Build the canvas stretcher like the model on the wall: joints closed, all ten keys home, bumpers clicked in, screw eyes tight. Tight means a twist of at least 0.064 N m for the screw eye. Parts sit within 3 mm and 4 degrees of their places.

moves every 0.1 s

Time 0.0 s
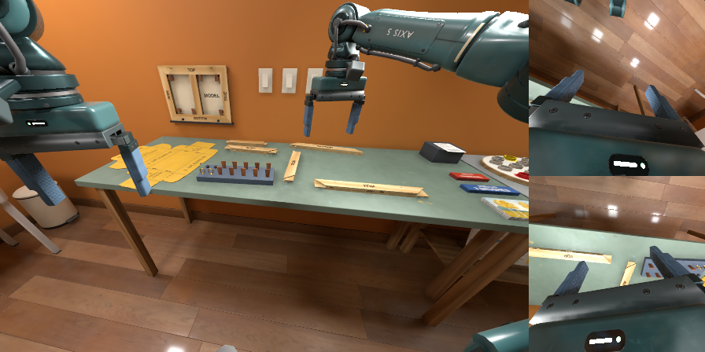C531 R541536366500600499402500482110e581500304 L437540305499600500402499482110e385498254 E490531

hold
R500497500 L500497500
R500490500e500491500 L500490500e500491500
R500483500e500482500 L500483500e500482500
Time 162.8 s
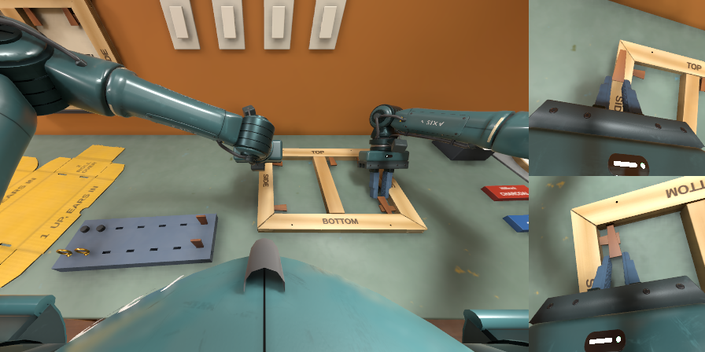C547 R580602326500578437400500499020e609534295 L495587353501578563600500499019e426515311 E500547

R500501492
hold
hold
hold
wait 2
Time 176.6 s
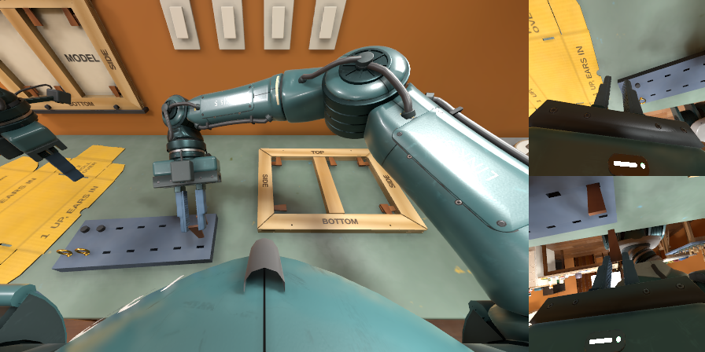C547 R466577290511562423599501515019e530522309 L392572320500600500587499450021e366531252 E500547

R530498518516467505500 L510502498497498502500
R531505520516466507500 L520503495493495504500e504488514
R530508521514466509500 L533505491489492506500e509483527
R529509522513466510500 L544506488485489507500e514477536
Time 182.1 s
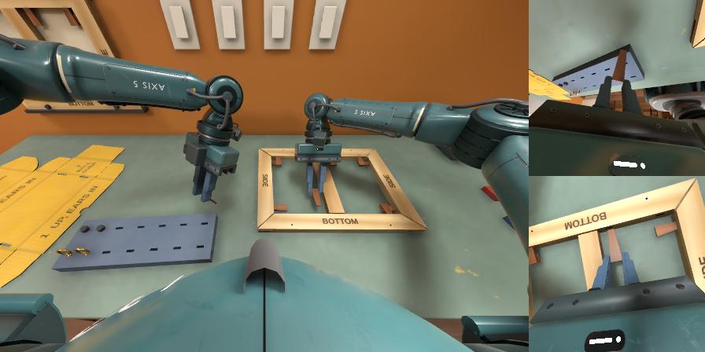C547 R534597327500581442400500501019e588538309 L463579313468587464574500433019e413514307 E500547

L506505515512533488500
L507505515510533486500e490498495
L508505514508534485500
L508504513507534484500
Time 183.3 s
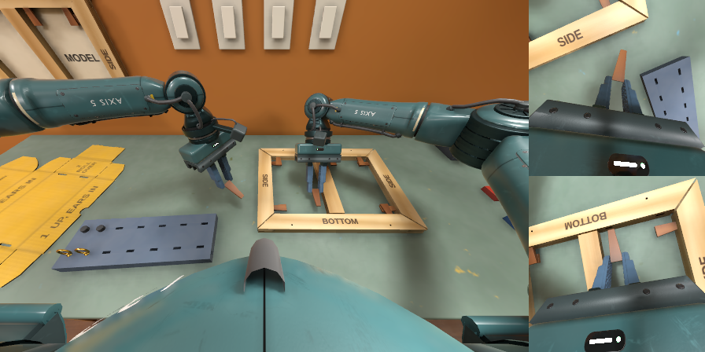C547 R534597327500581442400500501019e588538309 L473584326516598489446500416019e397527301 E500547

L507502505490534487500
L506502505488534489500
L505502504487534490500
L504502504486534492500
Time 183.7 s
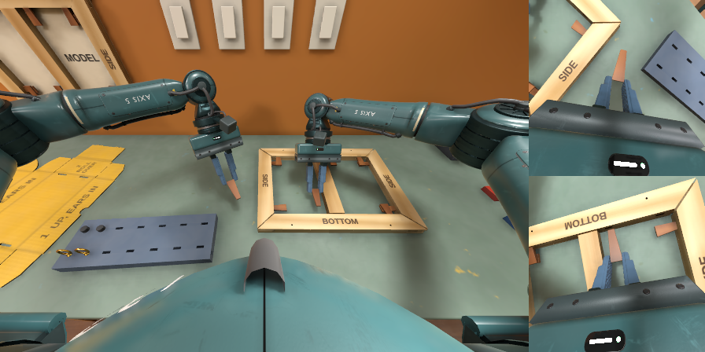C547 R534597327500581442400500501019e588538309 L476585328520589459410500457019e404534306 E500547

L503501503487531494500
L503501503488528496500
L501501503490524498500e534501513
L500501503491520499500
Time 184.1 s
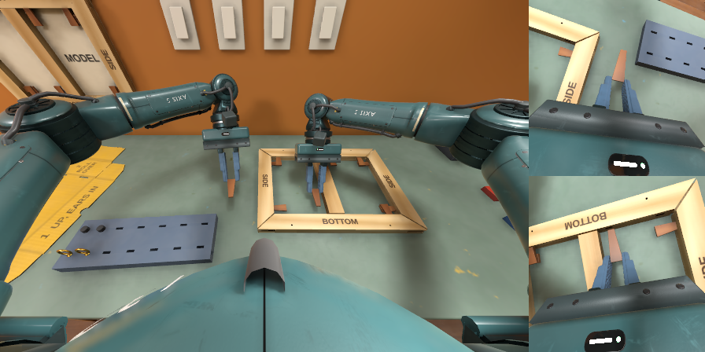C547 R534597327500581442400500501019e588538309 L477585329506580441401501490019e418538312 E500547

Re501500500 L500500502495512500500e520492506
hold
hold
hold
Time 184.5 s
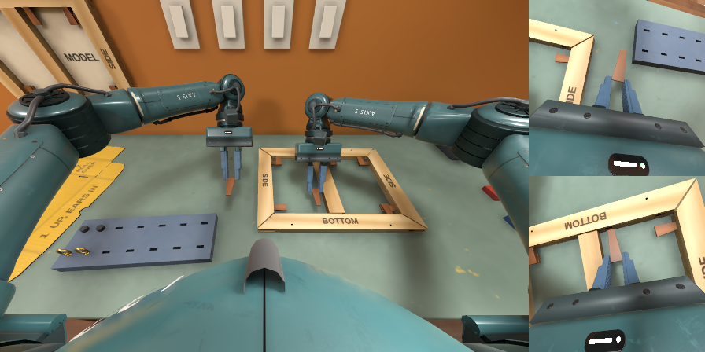C547 R534596327500581442400500501019e588538309 L477584330500577437400501501019e423536314 E500547

hold
R503507498499499500509
R505514496498498500500
R504515495498498500500
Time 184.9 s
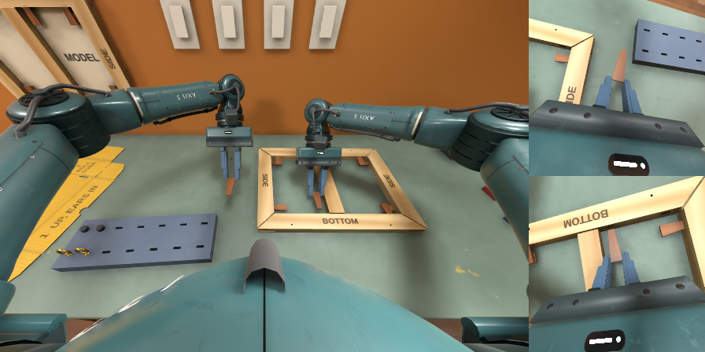C547 R535600326501580440400500499020e589539309 L477584330500578437400500500019e423536313 E500547

R501512495
R500507493500499500509
R500503493
R500503491
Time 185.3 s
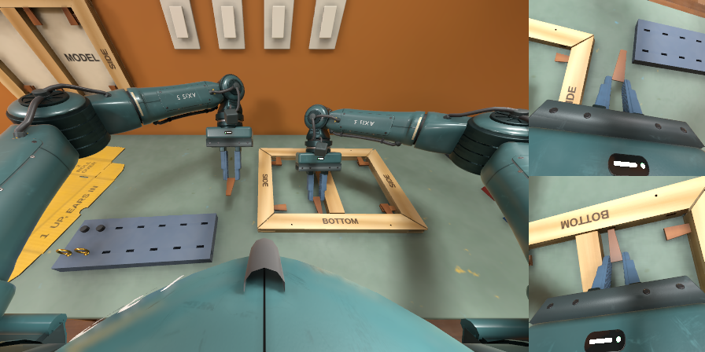C547 R535602324501580440400499498020e590541308 L477585330500578437400500500019e423536313 E500547

R500503491
hold
hold
hold
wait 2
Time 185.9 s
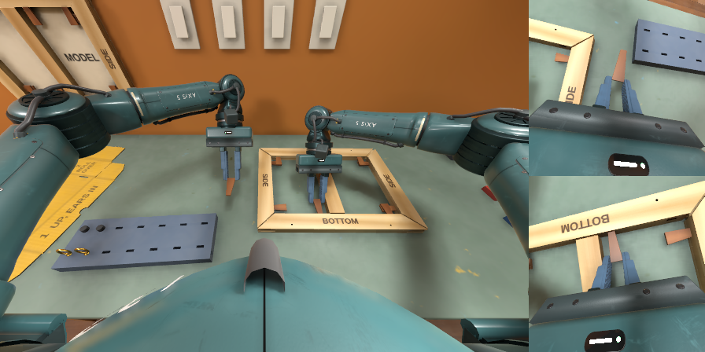C547 R535602323501580440400499498020e591541308 L477585330500578437400500500019e423536314 E500547

R501502495
R501502491
R501501490
R500501492
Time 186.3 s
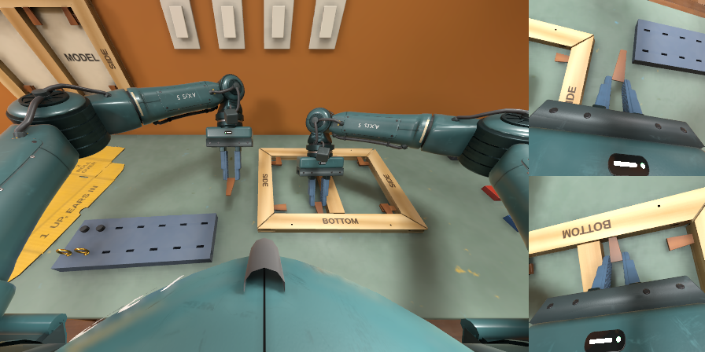C547 R535602320501580440400500498020e592541307 L477584330500578437400500500019e423536314 E500547

R500501495
R500501496
hold
hold
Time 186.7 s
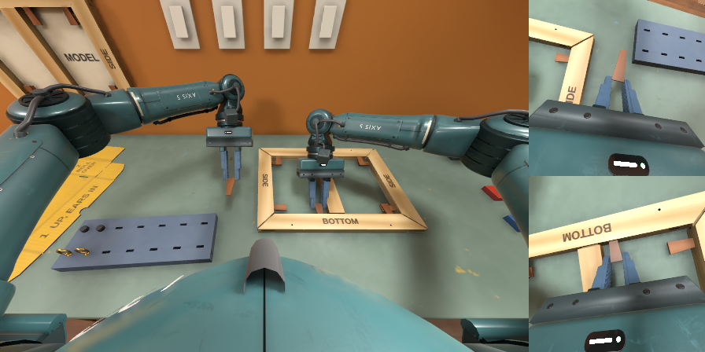C547 R535602318501580440400500498020e593541307 L477584330500578437400500500019e423536313 E500547

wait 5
R500501500500500500490
R500501500500500500510
hold
hold
